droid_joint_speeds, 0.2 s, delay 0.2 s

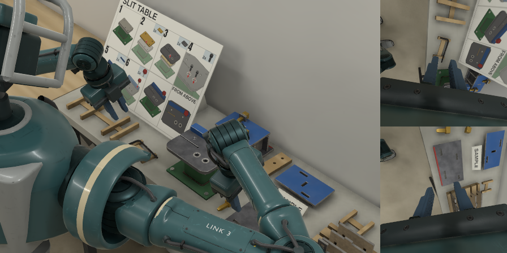R joints 96 91 -91 143 -102 85 154, 326 -330 169, 29 -6 -95, 93 -21 30, 40. L joints 66 33 -63 116 61 -99 -37, 451 90 153, 31 -11 -94, 89 -31 33, 22. Torso joints 426. Base. Camera -498 -694 1070, 67 40 -62, 52 -86 0

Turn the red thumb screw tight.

[0.00, 0.01, 0.00, 0.00, 0.00, 0.00, 0.00, 0.63, 0.00, 0.00, 0.00, 0.00, 0.00, 0.00, 0.00, 0.80, 0.000, 0.000, 0.000, 0.00]
